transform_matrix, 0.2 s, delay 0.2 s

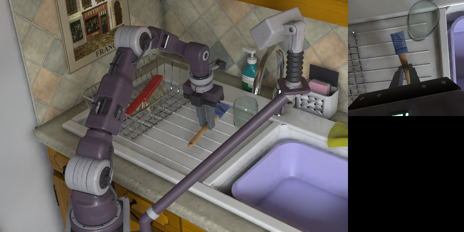R 510 -315 957, 12 -8 -99, -63 -77 -2, 19. Camera -937 -164 1932, 84 -3 -54, -8 -99 -6
matrix: 0.765 -0.632 0.122 0.510 -0.627 -0.775 -0.079 -0.315 0.145 -0.016 -0.989 0.957; gripper: 0.019

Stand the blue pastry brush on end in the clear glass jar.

matrix: 0.605 -0.677 0.419 0.521 -0.605 -0.733 -0.310 -0.335 0.517 -0.066 -0.853 1.035; gripper: 0.001
